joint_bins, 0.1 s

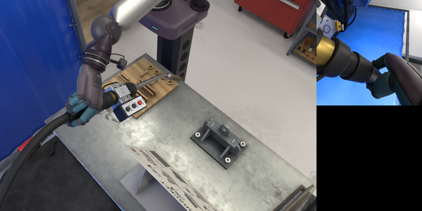R joints -62 52 -63 68 -91 -27 62, 732 348 482, 82 -22 -53, 27 96 1, 0, tips 11 43 119, 23 57 124, 7 58 124, -10 43 56, -22 42 51. Torso joints 805. Base. Camera 848 745 1072, -42 -37 -83, -70 72 3

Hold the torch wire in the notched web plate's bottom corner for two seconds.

126 131 130 122 136 140 116 0 128 128 128 128 128 128 128 128 128 128 128 128 128 128 128 128 128 128 128
